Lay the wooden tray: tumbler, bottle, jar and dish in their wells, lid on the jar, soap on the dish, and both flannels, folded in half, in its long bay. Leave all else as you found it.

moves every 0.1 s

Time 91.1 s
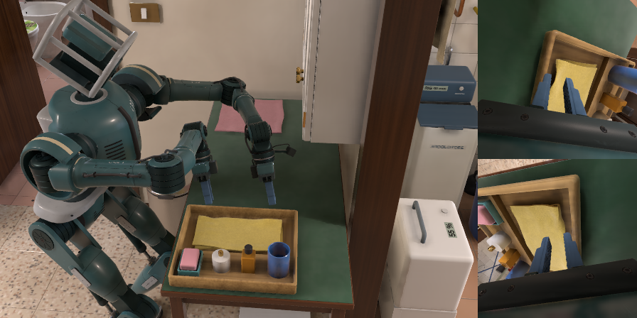C536 R470760555518591462503538593022e450694503 L519760553518590461497461408022e488715645

R493497524514480500500 L508497549512481504500
R499502529517474499500 L509501559515476504500
R510503531518471498500 L509502564516472502500
R521503530518471496500 L509503565516471501500
R533502527518471494500 L510503566516471499500
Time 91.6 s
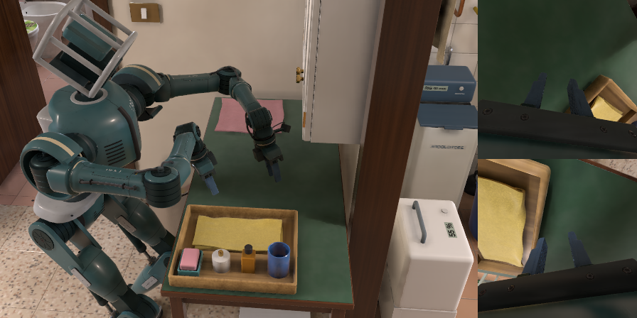C536 R474760571530595504458510590036e448698495 L524760585524597496542486410035e485711656

R540502523517471492500 L510502566516472497500e492490519
R543501517516474490500 L508501560515474495500
R542499511514478490500 L507500552513477495500
R535499505510483491500 L505500540510483495500
R526500502507489493500 L504500528507488496500
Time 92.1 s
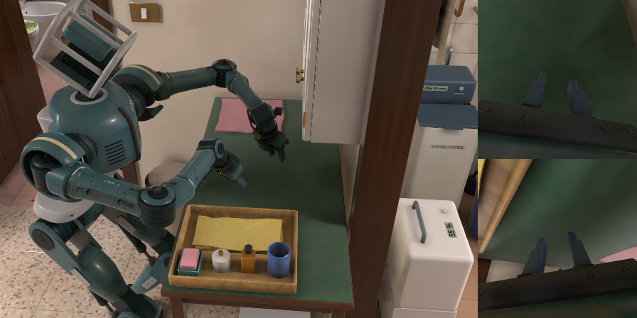C536 R494760578536585539426500567036e445706487 L527760612527592528574499433035e481708665

R514500501504494496500 L502501514
hold
L500500500
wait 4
R500501500
hold
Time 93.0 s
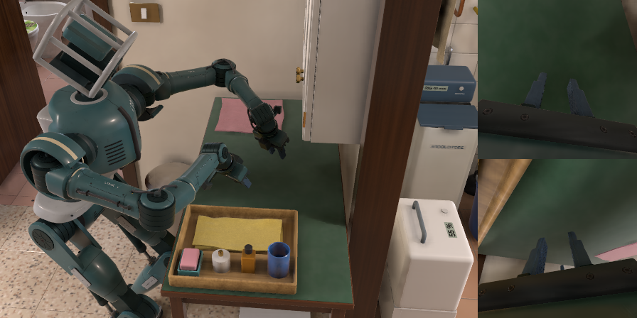C536 R497760578537583543424500565036e444708486 L527761614526591531576500435035e481708665

hold
hold
B500500503
B500501511
B501503522
B501505533
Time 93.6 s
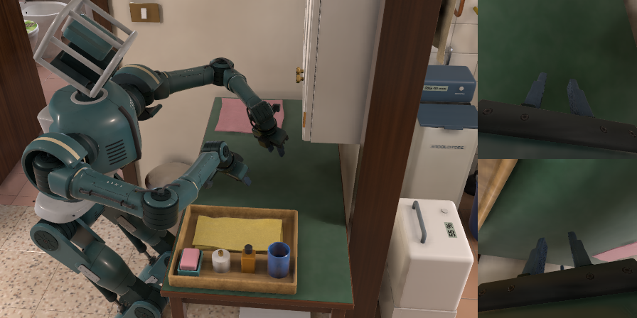C536 R497760582535583544422500562036e448708489 L526760619526591531578500437035e478708669

B502507544
B502508554
B502509563
B502510569
B503511575
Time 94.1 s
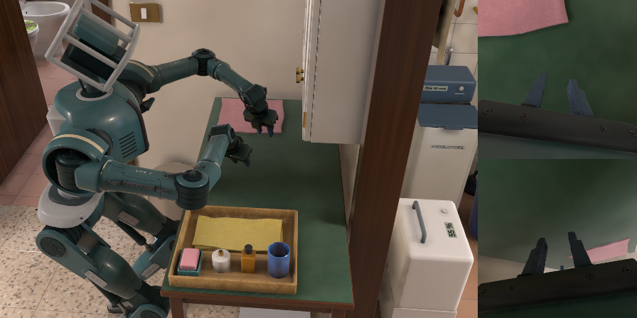C536 R495760609525583550411500545036e466708508 L516761652519591536589500455035e459708690

B503511578
B503511580
B502511580
B502511578
B502511574
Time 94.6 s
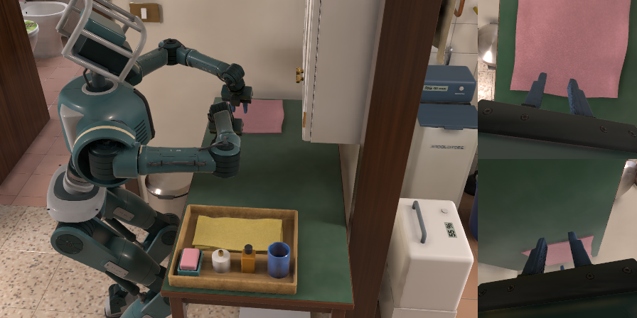C536 R484760646510583555401500517036e485708540 L492761692507591540598500483035e425708713

B503510568
B502509561
B502507554
B501506544
B501504533
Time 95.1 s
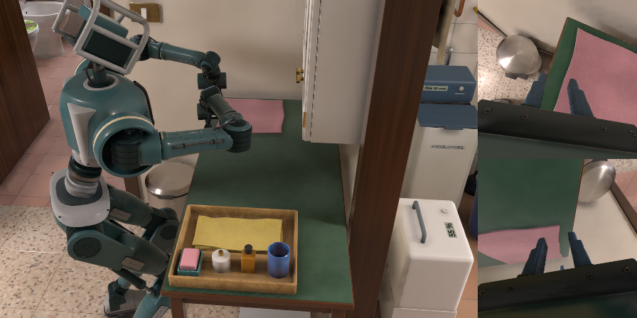C536 R470760668499583556400500497036e493708567 L468761716499592540600500503035e397708723

B501503522
B501501511
hold
hold
hold
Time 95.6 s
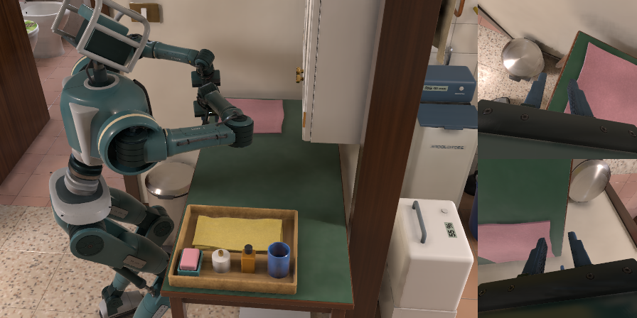C536 R465760674495583556400500491036e494708572 L461761721497591540600500508035e392708724

hold
R508502503500501500500 L509502503500501500500
R516503506500502500500 L520503506500502500500
R526505509500504500500 L532506509500504500500
R533507512500505500500 L541507511500505500500
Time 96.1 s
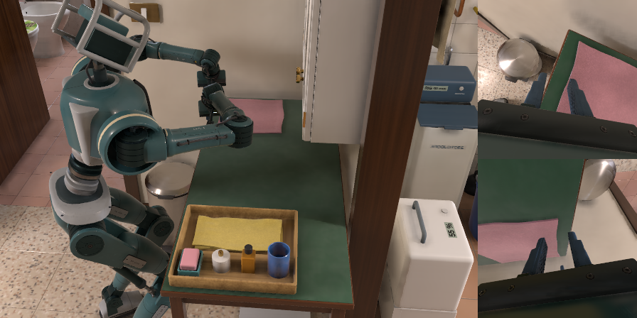C536 R471761676497583556400500494036e493709573 L468762723498592540600500505035e398708722

R539508514500505500500 L549509514500505500500
R542509516500505500500 L553509516500506500500
R544510516500506500500 L555509516500506500500
R543510516500506500500 L555509515501506499500
R539509514500506500500 L549510514501506499500
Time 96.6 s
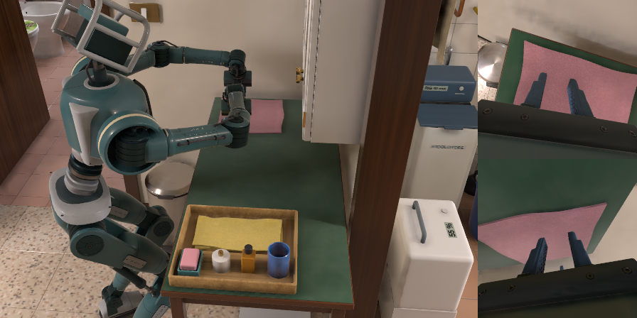C536 R493766685502583555400500504036e490713579 L496767732501592540600501496035e420711711

R532511511500505500500 L540512512501505499500
R519514507 L525514507
R508515503501501499500 L511516503
R502511501 L503511502500501499500
hold
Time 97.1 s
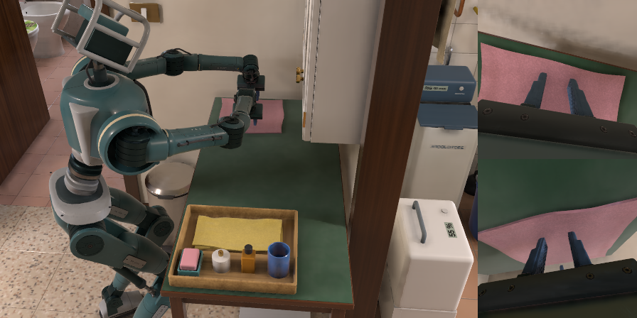C536 R503773688505583556400500509036e486717584 L507774735503591540600500491035e432713700

hold
hold
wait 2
R501499500 L501500499
hold
hold
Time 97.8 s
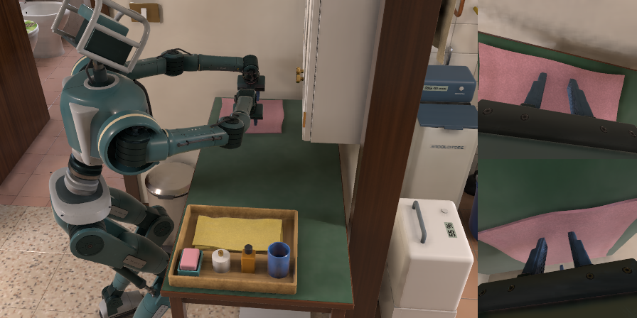C536 R503773688505583556400500509036e486717584 L507774735504591540600500491035e432714700

hold
R500501500 L500501500
R500505501 L501505501
R500510502500501500500 L501510502
R500511502 L501512502500501500500
R500509501 L501510502
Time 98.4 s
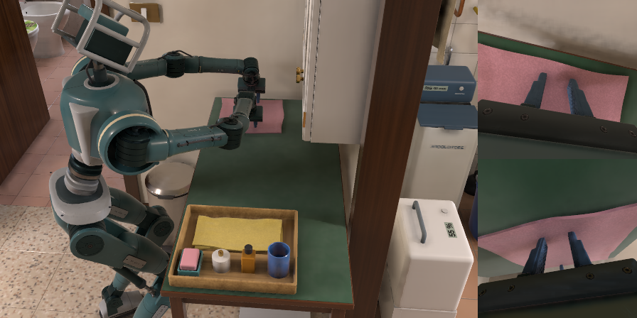C536 R503776689506583556401500510036e485719585 L508777736504591540600500490035e433715698

R500506502 L500507502
R500506501500500500490 L500506502500500500490
R500505500499500500490 L500506501500500500490
R501506499499500500490 L500506499500500500490
R501506498499500500490 L500506499500500500490
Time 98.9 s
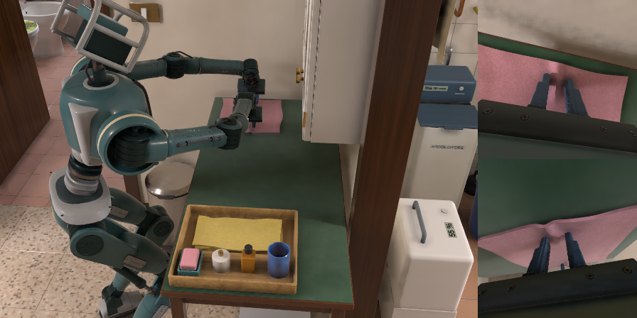C536 R502776689506583556400500510023e485719585 L507778736505591541599500490024e433716698

R501506498499500500490 L500506499500500501490
R502506499499500500492 L500506500499500501492
R502506499499500500493 L500506500499500500492
hold
L500505500
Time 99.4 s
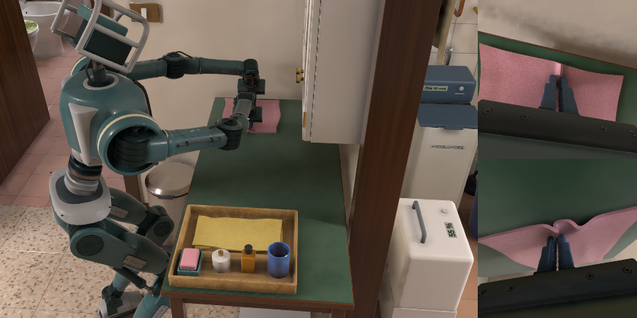C536 R502776689505582557400500509005e485719585 L507778736505591541599500490006e433716698

R502501499 L500501500
R502496500 L500496500
R502490502 L501490502
R501486503 L501486503
R500490502 L500490502
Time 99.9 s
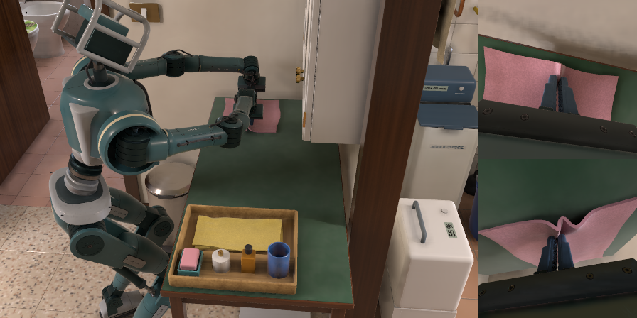C536 R503773689505583556400500510005e485717585 L508774736504591540599500490005e433714699

R500496501
hold
hold
R500490500 L500489500
R500478500500501500500 L500477500
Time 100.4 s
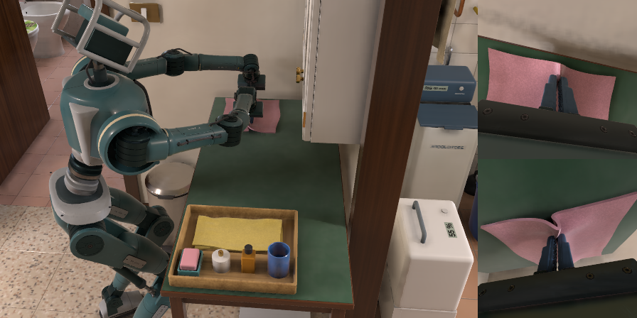C536 R503771690505583556400500510005e486716585 L508772736504591540599500490005e432713699

R500466500 L500464500
R500459499 L500458500
R500454499 L500452500
R499452498500501501500 L500450498500501501500
R495454492500503501500 L501452491500503501500
